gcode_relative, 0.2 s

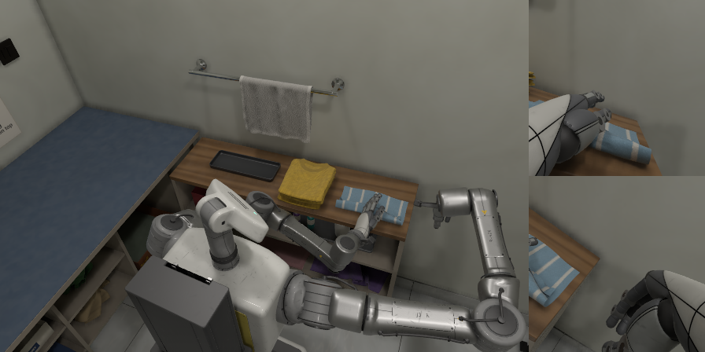R 585 -449 111, 0 0 -100, 100 2 0, 17, tips 16 34 134, 25 67 136, 7 67 135, -11 67 132. L 597 -299 10, 56 -67 -48, -83 -46 -32, 39, tips 31 -105 101, 29 -155 105, 4 -166 110, -18 -157 105. Base. Camera -397 -423 1161, 62 39 -68, 46 -89 -9

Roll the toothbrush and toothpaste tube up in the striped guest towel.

T1 G91 G1 X0.0 Y0.0 Z0.0 A0.0 B0.0 C0.0 S16.8
T2 G91 G1 X15.1 Y0.1 Z-1.3 A-0.2 B0.1 C0.0 S39.1
